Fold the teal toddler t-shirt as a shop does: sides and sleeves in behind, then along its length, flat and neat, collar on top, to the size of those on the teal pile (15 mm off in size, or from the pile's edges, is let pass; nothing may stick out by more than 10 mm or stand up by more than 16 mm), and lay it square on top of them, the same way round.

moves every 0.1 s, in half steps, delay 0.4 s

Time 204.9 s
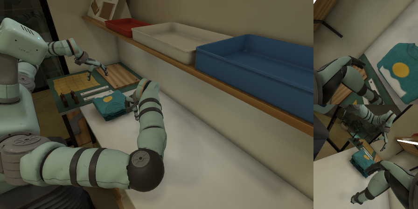C536 R471622402492599511442486580071t513497605i518581606m503581606e490589307 L416613476500600499420499440081t512510603i518410604m504410606e329584490

R499496476500498500500i500503499 L494494506
R500496481 L495494504
R501498484 L494496501
R499498490 L496496500
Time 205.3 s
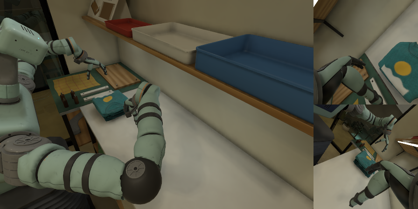C536 R471622396492599512441486580080t513493604i518586605m503586605e488589302 L415612477500600500420500440081t512510603i518410604m504410606e327583489

hold
hold
hold
hold
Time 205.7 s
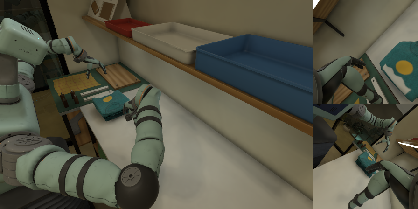C536 R471622392492599512441486579080t513489603i518589604m503590606e487588297 L414612478500600500420499440081t512510603i518410604m504410606e325582488

hold
L497498501
hold
hold
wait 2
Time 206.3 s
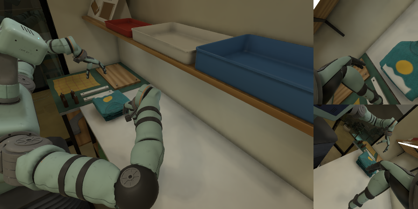C536 R471622392492599512441486579080t513489603i518589604m503590606e487588297 L414612478500600500420500440081t512510603i518410604m504410606e325582488

L497496498
hold
hold
hold
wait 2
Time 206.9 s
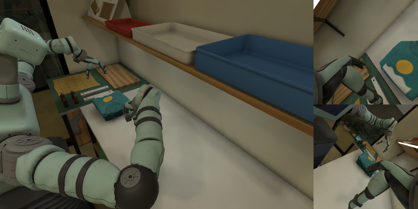C536 R471622392492599512441486579080t513489603i518589604m503590606e487588297 L414612478500600500420500440081t512510603i518410604m504410606e325581488

hold
hold
hold
hold
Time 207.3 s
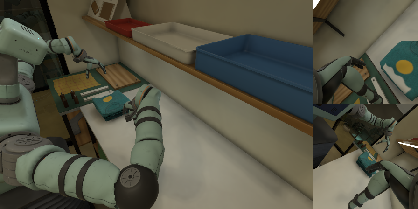C536 R471622392492599512441486579080t513489603i518589604m503590606e487588297 L414612478500600500420500440081t512510603i518410604m504410606e325581488

hold
hold
hold
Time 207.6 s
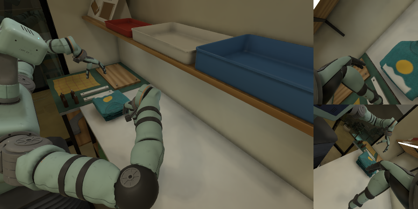C536 R471622392492599512441486579080t513489603i518589604m503590606e487588297 L414612478500600500420500440081t512510603i518410604m504410606e325581488

hold
hold
hold
hold
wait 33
done
